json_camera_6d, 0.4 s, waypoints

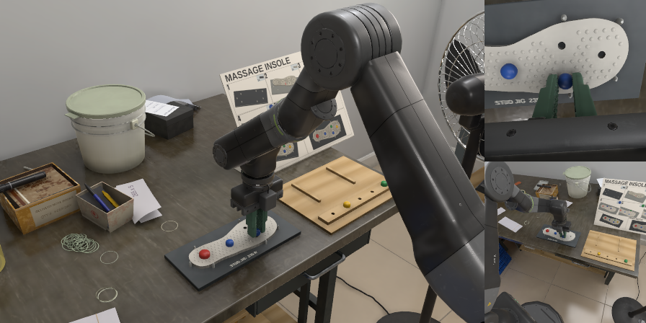R 32 150 1097, 0 86 51, 77 -32 55, 16. Base. Camera 1473, 0 -86 -51
{"arm": {"position": [0.032, 0.150, 1.097], "rotation": [-0.635, -0.391, 0.666, 0.773, -0.319, 0.549], "gripper": 0.016}, "base": [0.000, 0.000, 0.000]}

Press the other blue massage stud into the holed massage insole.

{"arm": {"position": [0.032, 0.158, 1.101], "rotation": [-0.635, -0.393, 0.665, 0.773, -0.318, 0.549], "gripper": 0.000}, "base": [0.000, 0.000, 0.000]}
